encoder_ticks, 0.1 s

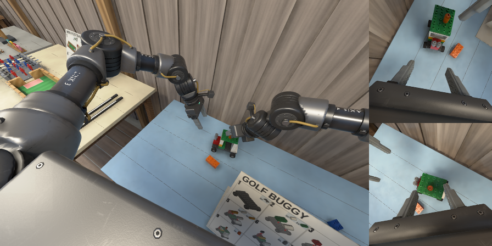R joints 89 15 -106 102 -54 -28 -43, 564 -20 177, 41 28 -87, 56 -83 0, 60. L joints 91 29 -113 87 -45 14 -114, 583 140 162, 3 -43 -90, -100 -7 0, 74. Torso joints 766. Base. Camera 121 32 716, 58 25 -78, 40 -92 0
3060,2216,841,3209,1432,1735,1561,60,3087,2379,766,3041,1538,2202,749,74,766,0,0,2048

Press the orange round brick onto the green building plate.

3110,2278,855,3338,1377,1736,1638,79,3087,2378,766,3040,1538,2201,749,74,766,0,0,2048
